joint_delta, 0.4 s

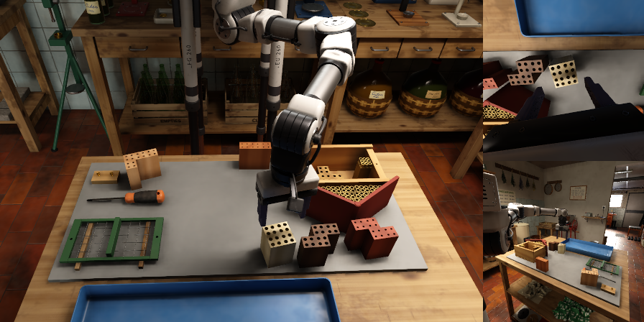R joints -45 102 97 76 77 87 -42, 842 79 155, -1 1 -100, 21 -98 -1, 76. Torso joints 641. Base. Camera 1328 -45 754, -74 5 -67, 5 100 2

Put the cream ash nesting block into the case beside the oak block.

R504491506496505492497500 B500500500
